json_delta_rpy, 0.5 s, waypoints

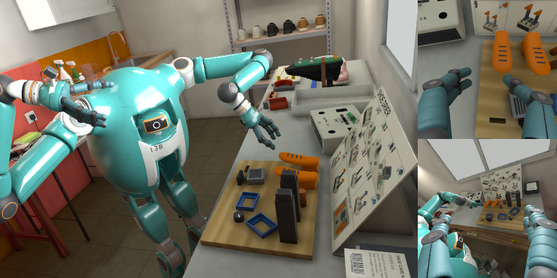R 295 -225 444, 53 76 -37, 68 -65 -34, 126, tips 0 -75 146, 12 74 147, -12 74 147. L 447 244 124, 49 27 -83, 42 -91 -4, 56, tips 0 37 145, 12 -36 147, -12 -36 146. Base. Camera 1030 -527 644, -69 57 -44, 70 69 -20

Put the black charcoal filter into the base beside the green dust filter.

{"right": {"position": {"x": -0.1, "y": 0.1, "z": 0.6}, "rotation": {"roll": 0.0, "pitch": -0.1, "yaw": 0.0}}, "left": {"position": {"x": -51.8, "y": -143.2, "z": -18.0}, "rotation": {"roll": 5.3, "pitch": -1.2, "yaw": -9.8}, "grip": 0.45, "thumb": {"thumb_x": 0.0, "thumb_y": 0.3, "thumb_z": 0.0}, "index": {"index_x": 0.0, "index_y": -0.2, "index_z": -0.8}, "middle": {"middle_x": 0.0, "middle_y": -1.2, "middle_z": 0.0}}, "base": {"forward": -0.2, "left": -0.1, "turn_left": 0.0}}
